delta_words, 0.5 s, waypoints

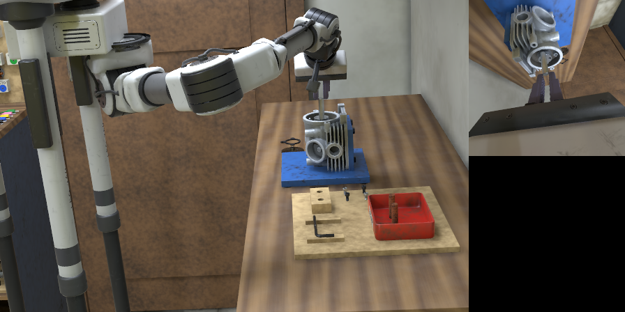R 161 457 1729, 4 79 62, -100 0 7, 11. Base. Camera 657, -3 32 95, 100 8 0

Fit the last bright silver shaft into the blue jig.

R down 16 tipaway 0 close 2
